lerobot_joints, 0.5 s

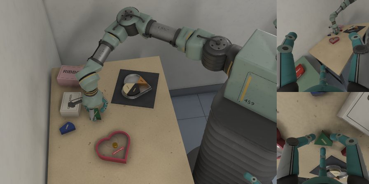R joints 82 91 -103 95 -115 82 -53, 325 -595 30, 0 0 -100, -83 -56 0, 46, tips 0 -31 146, 27 15 146, -27 16 146. L joints 32 29 -10 115 -96 84 -146, 443 69 285, 6 -100 -7, -99 -7 12, 142, tips 0 82 147, 71 -41 147, -71 -41 147. Torso joints 355. Base. Camera 842 38 1139, -50 -38 -77, -59 81 -1
{"right_j1.pos": 81.8, "right_j2.pos": 91.0, "right_j3.pos": -102.8, "right_j4.pos": 94.9, "right_j5.pos": -115.4, "right_j6.pos": 81.7, "right_j7.pos": -52.9, "right_grip.pos": 32, "right_thumb_x.pos": 0.0, "right_thumb_y.pos": -31.1, "right_thumb_z.pos": 146.1, "right_index_x.pos": 26.9, "right_index_y.pos": 15.4, "right_index_z.pos": 146.0, "right_middle_x.pos": -26.7, "right_middle_y.pos": 15.6, "right_middle_z.pos": 145.9, "left_j1.pos": 31.6, "left_j2.pos": 29.2, "left_j3.pos": -10.2, "left_j4.pos": 114.9, "left_j5.pos": -96.0, "left_j6.pos": 84.0, "left_j7.pos": -146.0, "left_grip.pos": 100, "left_thumb_x.pos": 0.0, "left_thumb_y.pos": 82.0, "left_thumb_z.pos": 146.6, "left_index_x.pos": 71.1, "left_index_y.pos": -41.0, "left_index_z.pos": 146.5, "left_middle_x.pos": -71.1, "left_middle_y.pos": -41.0, "left_middle_z.pos": 146.5, "t1.pos": 354.8, "forward.pos": 0.0, "left.pos": 0.0, "turn_left.pos": 0.0}

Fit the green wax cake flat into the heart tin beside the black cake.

{"right_j1.pos": 81.1, "right_j2.pos": 90.7, "right_j3.pos": -103.4, "right_j4.pos": 94.5, "right_j5.pos": -114.8, "right_j6.pos": 80.2, "right_j7.pos": -52.3, "right_grip.pos": 22, "right_thumb_x.pos": 0.0, "right_thumb_y.pos": -24.7, "right_thumb_z.pos": 146.0, "right_index_x.pos": 19.3, "right_index_y.pos": 11.0, "right_index_z.pos": 145.5, "right_middle_x.pos": -19.6, "right_middle_y.pos": 11.1, "right_middle_z.pos": 145.4, "left_j1.pos": 31.5, "left_j2.pos": 29.2, "left_j3.pos": -10.2, "left_j4.pos": 114.9, "left_j5.pos": -96.0, "left_j6.pos": 84.0, "left_j7.pos": -146.0, "left_grip.pos": 100, "left_thumb_x.pos": 0.0, "left_thumb_y.pos": 82.0, "left_thumb_z.pos": 146.6, "left_index_x.pos": 71.1, "left_index_y.pos": -41.0, "left_index_z.pos": 146.5, "left_middle_x.pos": -71.1, "left_middle_y.pos": -41.0, "left_middle_z.pos": 146.5, "t1.pos": 354.8, "forward.pos": 0.0, "left.pos": 0.1, "turn_left.pos": 0.0}
